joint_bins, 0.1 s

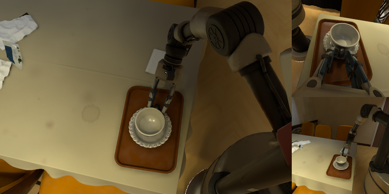R joints -40 66 85 37 66 24, 255 376 820, -69 13 -71, 18 98 0, 42. Torso joints 78. Camera -139 312 1813, 38 11 -92, 22 -97 -2

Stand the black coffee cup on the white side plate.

128 128 127 128 128 128 175 128
